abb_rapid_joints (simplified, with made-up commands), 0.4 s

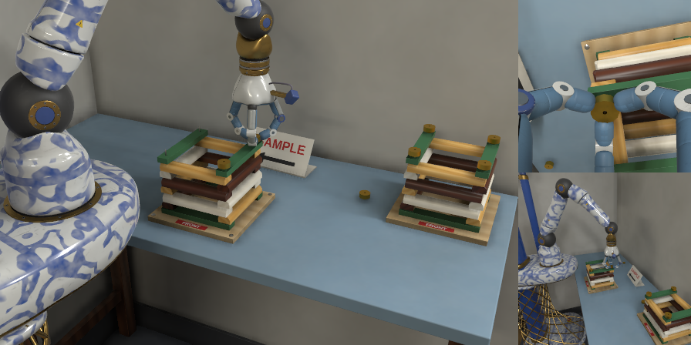R joints 21 26 7 112 -4 43 -164, 467 -114 947, -1 0 -100, -89 47 1, 19, tips 0 -18 132, 16 9 132, -15 8 132. Torso joints 563. Base. Camera -430 -826 1463, 70 55 -46, 61 -79 0
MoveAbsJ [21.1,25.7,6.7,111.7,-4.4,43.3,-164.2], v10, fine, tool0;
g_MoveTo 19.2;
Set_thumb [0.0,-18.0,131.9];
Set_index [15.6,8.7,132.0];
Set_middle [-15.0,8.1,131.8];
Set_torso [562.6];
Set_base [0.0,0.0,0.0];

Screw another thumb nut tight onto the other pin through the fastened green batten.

MoveAbsJ [13.8,25.6,-2.4,111.7,1.8,43.2,-135.0], v100, fine, tool0;
g_MoveTo 4.3;
Set_thumb [0.0,-11.1,127.9];
Set_index [4.6,3.0,125.5];
Set_middle [-4.3,2.8,125.1];
Set_base [0.0,-0.1,0.0];
